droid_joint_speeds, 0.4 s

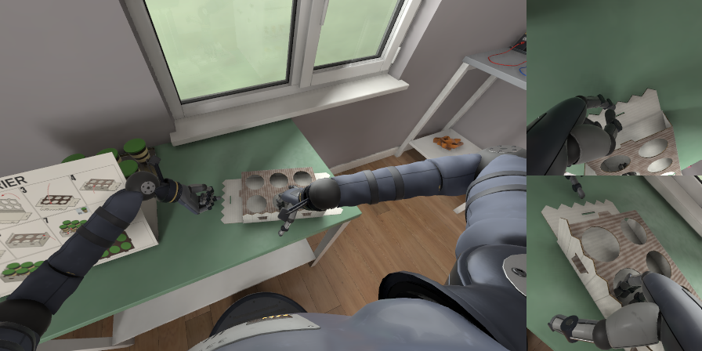R joints 65 58 -102 128 33 -60 71, 381 -172 766, -19 -2 -98, 94 28 -19, 74, tips 78 9 109, 21 94 124, 6 101 125, -13 90 120, -39 126 81. L joints 32 35 -46 99 74 -65 136, 500 34 818, 13 -97 -19, 2 -19 98, 0, tips 33 -78 95, 29 -110 121, 6 -40 64, -10 -38 59, -22 -37 55. Torso joints 661. Head -14 53. Camera 120 -17 1365, 59 -15 -79, -24 -97 0

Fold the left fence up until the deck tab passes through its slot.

[0.00, 0.00, 0.00, 0.00, 0.00, 0.00, 0.00, 0.21, 0.000, 0.000, 0.000, 0.000, 0.000, 0.000, 0.000, 0.000, 0.000, 0.000, 0.000, 0.000, 0.000, 0.000, 0.000, -0.02, -0.05, -0.03, -0.04, -0.05, 0.04, -0.01, 1.00, 0.000, 0.000, 0.000, 0.000, 0.000, 0.000, 0.000, 0.000, 0.000, 0.000, 0.000, 0.000, 0.000, 0.000, 0.000, 0.000, 0.00, 0.00]
